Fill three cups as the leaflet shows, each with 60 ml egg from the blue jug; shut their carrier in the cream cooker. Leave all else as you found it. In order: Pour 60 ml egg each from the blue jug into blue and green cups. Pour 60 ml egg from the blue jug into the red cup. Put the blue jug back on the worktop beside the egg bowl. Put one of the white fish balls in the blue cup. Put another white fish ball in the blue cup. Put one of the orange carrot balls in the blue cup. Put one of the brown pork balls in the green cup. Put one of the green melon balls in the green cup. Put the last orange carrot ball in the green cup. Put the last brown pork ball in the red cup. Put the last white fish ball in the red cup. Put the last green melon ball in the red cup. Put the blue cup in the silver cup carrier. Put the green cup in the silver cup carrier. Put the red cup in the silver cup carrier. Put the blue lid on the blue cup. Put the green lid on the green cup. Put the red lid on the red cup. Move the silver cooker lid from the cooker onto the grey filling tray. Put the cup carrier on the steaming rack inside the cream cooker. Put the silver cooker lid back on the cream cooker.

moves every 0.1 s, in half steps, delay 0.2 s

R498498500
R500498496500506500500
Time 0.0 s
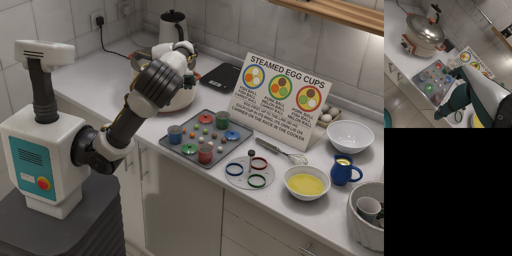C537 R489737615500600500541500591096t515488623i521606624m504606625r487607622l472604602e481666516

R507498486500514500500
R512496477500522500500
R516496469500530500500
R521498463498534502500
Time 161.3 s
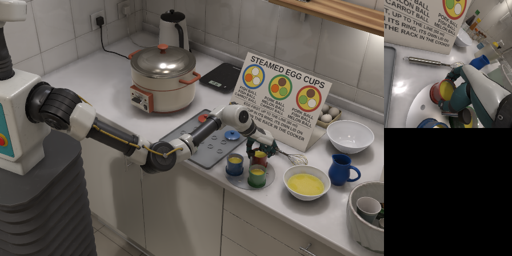C537 R565800612500600500598500521051t515512624i524578625m506579625r490542556l478542551e475761561

hold
hold
hold
R498496500t501519498i499491499m500490498r500501500
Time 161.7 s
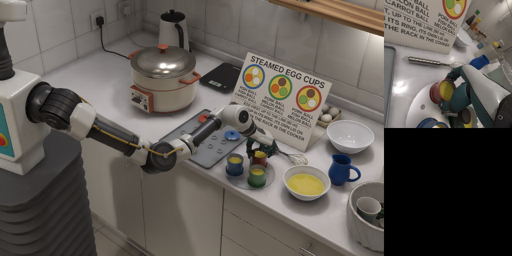C537 R565800611500600500598500521051t515512624i524578625m506579625r490542556l478542551e475761560

Rt500506500i500497500m500497500
R496496500t500499500i500501500m500501500r500499500
Rt500497500i500503500m500503500r500499500
Rt500496500i500505500m500505500
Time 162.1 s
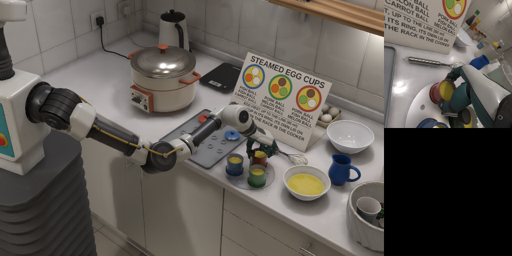C537 R565800612500600500598500521053t515511625i524578625m506579626r490543556l478542551e475761560

Rt500490500i500512500m500512500r500500503l500498504
Rt500494500i500510500m500510500r500499504l500499503
Rm500505500r500499507l501498506
R496492500l501499504
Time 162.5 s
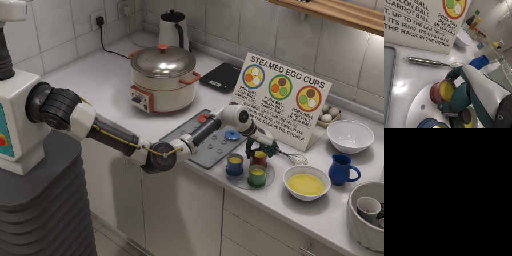C537 R565800612500600500598500521065t515505625i524585626m506586626r490542557l478541552e475761560

R496472500r500500504l501499504
R498448498r500500502
R498422500t500501500m500500499r500500502
R496410502500498502500l500500501
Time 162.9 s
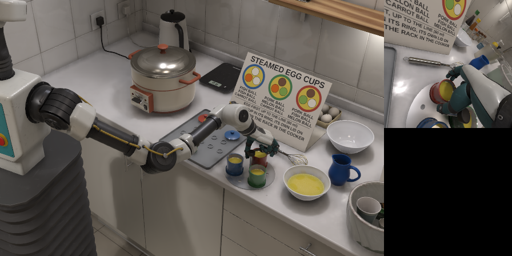C537 R565798612500600500598500521074t515502625i524591625m506591626r490540564l479539558e475761560

R489422513500490502500
R484444525500482500500
R477472539500474500500
R475490546500468500500
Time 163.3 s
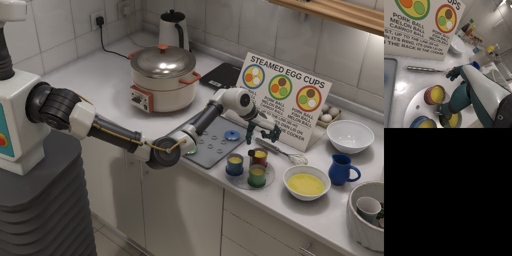C537 R565782613499600500597501524073t515503625i524591625m506591625r490540566l479539559e478755560

R472496550502464500500
R472496550502464500500
R470496550500464500500
R470496550500464500500
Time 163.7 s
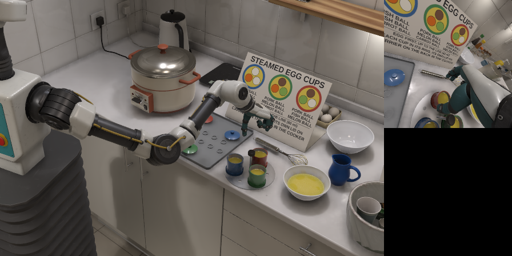C537 R560779622500600500589500545073t515503625i524591625m506591625r490540566l478539560e478755563

R472496550502464500500
R472496550502464500500
R472496550500464500500
R471494548500464500500
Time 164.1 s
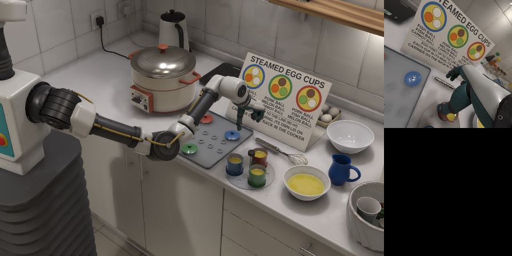C537 R554779633499600500574500567073t515503625i524591625m506591625r490540566l478539560e477756569

R471494548502464500500
R473496548502466500500
R473502546500466500500
R475510542500470500500
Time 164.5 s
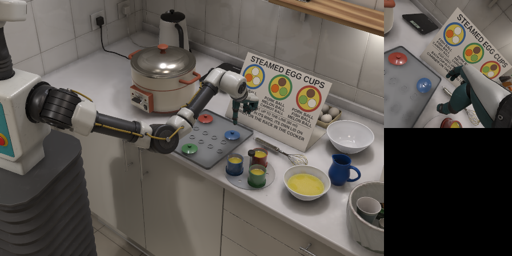C537 R549779644499600500553500585073t515503625i524591625m506591625r490540566l478539560e476754578

R482534531500478500500
R487556519500486500500
R492558505
R494544500502498498500
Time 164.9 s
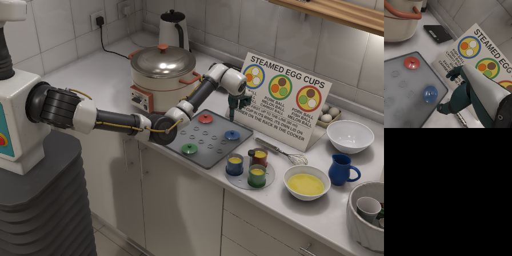C537 R544783653499600500533501594073t515503625i524591625m506591625r490540566l478539560e474752586

R496522498
hold
hold
hold
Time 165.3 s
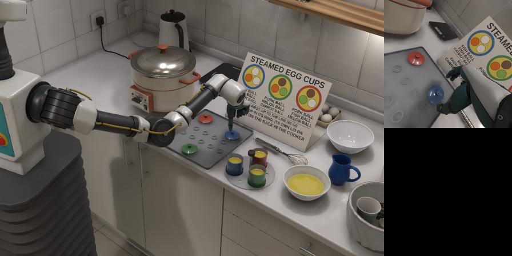C537 R544793654500600500530500595073t515503625i524591625m506591625r490540566l478539560e473755586

Rt500511500i500488500m500488500
hold
Rt500510500i500488500m500488500
Rt500510500i500488500m500488500
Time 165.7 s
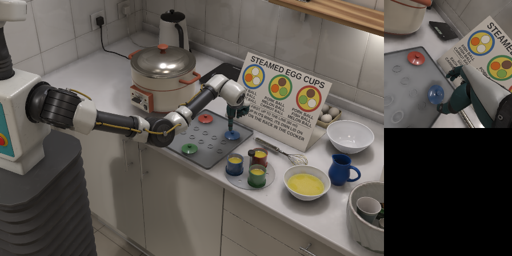C537 R544793654500600500530500595067t515506625i524588626m506588625r490540566l478539560e473755586

Rt500509500i500490500m500490500
Rt500509500i500494500m500495500
Rt500504500i500497500m500497500
Rt500501500i500499500m501500500
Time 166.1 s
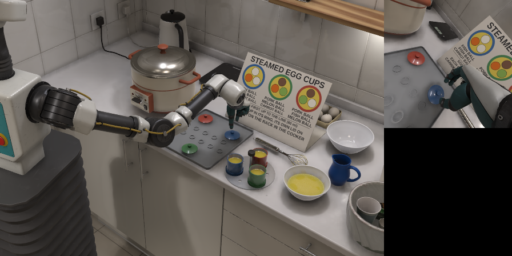C537 R544793654500600500531500595037t515519625i524571626m506571625r490540566l478539560e473755586

Rt500505499i499497500m500497500r500500499l500500499
Rt500502500i499500500m500499500r500499500l501500500
R496502498t500501500
R496514498i500501500m500501500
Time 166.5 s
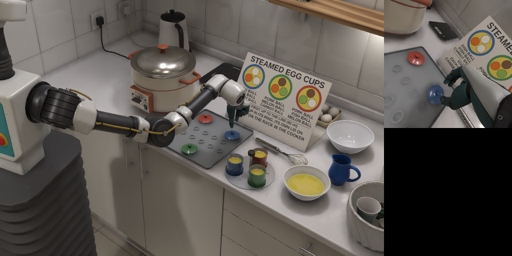C537 R544793654500600500531500595029t515524624i524568626m506569625r490540566l478539559e473755586

R496522498498500500500
R496524498r500501500
R496522500
R494522498
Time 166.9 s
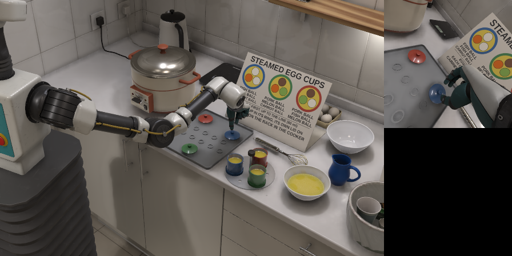C537 R544796654500600500531500595028t515525624i523568626m506568625r490540566l479539560e472755586

R496520498
R496520498
R496514500
R496504498
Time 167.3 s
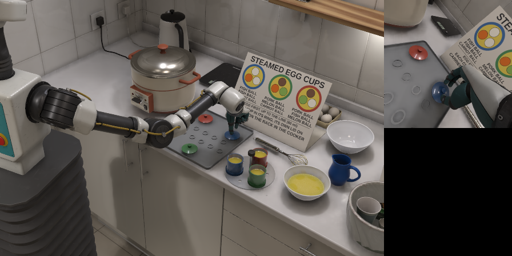C537 R544802654500600499531501595028t515525624i523568626m506568625r490540566l479539560e471756587

hold
R496496498
hold
Rt500511500i501489500m500489500
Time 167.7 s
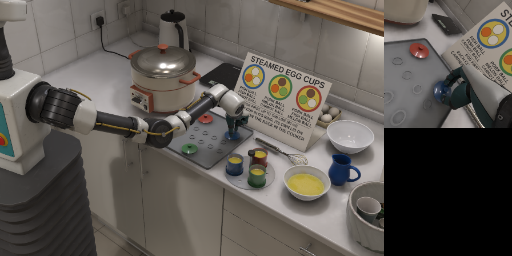C537 R544804654500600500531501595028t515525624i523568626m506568625r490540566l479539560e471757587

Rt500505499i500498499m500498499
Rt500504500i500496500m500497500
Rt500501500i500498500
Rt501506499i500495500m500496500r500500499l500500499
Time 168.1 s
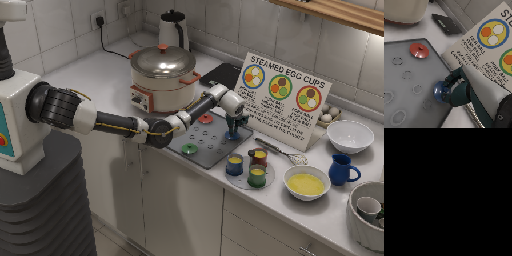C537 R544804654500600500531501595016t515532624i524562626m506562625r490540566l479539560e471757587

Rt501511497i499493498m500494498r500500497l500500498
Rt501514495i499492497m500493497l501500497
Rt501511496i499494498r500500497
R496482500t501508497m500497499r500500497l501500497
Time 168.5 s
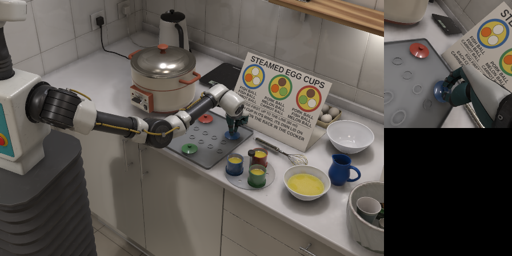C537 R544804654500600500531501595010t515535624i524559625m506560624r490540565l479539559e471757587

R496458500t501508498r500500497
R498430498r500500497l500500498
R496410498r500500497l500500498
R496408498
